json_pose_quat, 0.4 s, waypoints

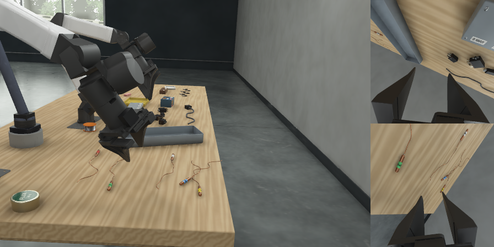R 441 -239 106, 47 33 -82, 39 76 52, 45. L 310 320 121, 63 -14 -76, -13 95 -29, 75. Camera 684 -945 377, -17 95 -26, 98 18 4
{"right": {"position": [0.441, -0.239, 0.106], "rotation": [0.190, 0.260, 0.918, 0.232], "gripper": 0.045}, "left": {"position": [0.310, 0.320, 0.121], "rotation": [0.324, -0.109, 0.933, -0.115], "gripper": 0.075}}

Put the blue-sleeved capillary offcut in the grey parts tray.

{"right": {"position": [0.497, -0.206, 0.095], "rotation": [0.247, -0.056, 0.940, 0.229], "gripper": 0.030}}
